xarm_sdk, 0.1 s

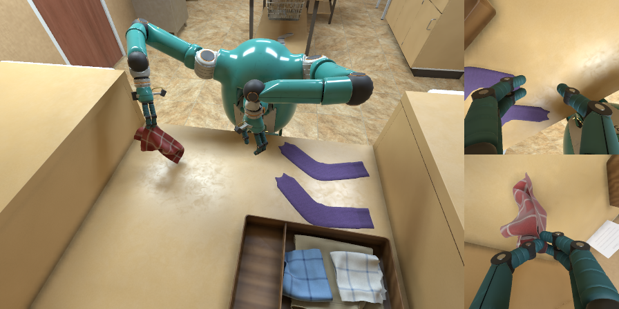R 397 -381 233, 48 14 -87, 60 67 44, 0, tips 0 -4 142, 12 5 145, -12 7 145. L 394 30 185, 9 0 -100, -64 -77 -6, 49, tips 0 34 145, 12 -33 147, -12 -33 147. Base. Camera 1010 120 878, -62 -17 -77, -22 98 -5
right.set_servo_cartesian([396.6, -380.9, 233.4, 153.3, 13.9, 131.6])
right.set_gripper_position(0)
right.move_thumb(0.0, -4.5, 141.7)
right.move_index(11.5, 5.2, 144.7)
right.move_middle(-11.5, 7.5, 145.0)
left.set_servo_cartesian([393.6, 29.9, 185.3, -176.6, -3.7, -39.9])
left.set_gripper_position(331)
left.move_thumb(0.0, 33.6, 145.3)
left.move_index(11.5, -32.7, 146.6)
left.move_middle(-11.5, -32.7, 146.8)
base.move(0.0, 0.0, 0.0)

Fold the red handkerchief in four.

right.set_servo_cartesian([392.4, -379.9, 235.2, 153.2, 14.1, 131.6])
right.move_thumb(0.0, 9.4, 133.6)
right.move_index(11.5, -8.3, 137.8)
right.move_middle(-11.5, -5.2, 138.3)
left.set_servo_cartesian([389.6, 30.8, 186.6, -176.5, -4.0, -40.0])
left.set_gripper_position(336)
left.move_thumb(0.0, 33.9, 145.4)
left.move_middle(-11.5, -32.5, 146.8)
base.move(1.7, 0.1, -0.1)
